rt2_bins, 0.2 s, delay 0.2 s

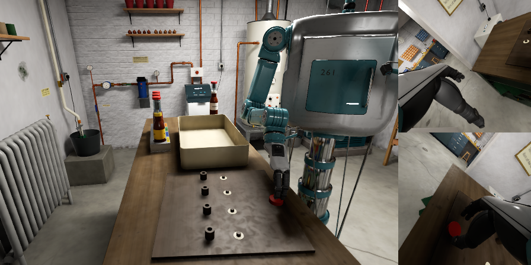R 436 -165 57, 0 0 -100, 98 19 0, 55, tips 15 12 124, 24 82 125, 6 81 125. L 436 129 260, 0 0 -100, -100 0 0, 96, tips 15 12 123, 21 -106 124, 4 -106 125. Base. Camera 1066 -166 453, -87 -35 -34, -37 93 -1

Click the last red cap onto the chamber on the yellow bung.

0 128 128 114 128 128 128 129 128 129 128 128 126 128 128 127 128 128 128 128 128 128 128 0 128 128 128 128 128 128 128 128 128 128 128 128
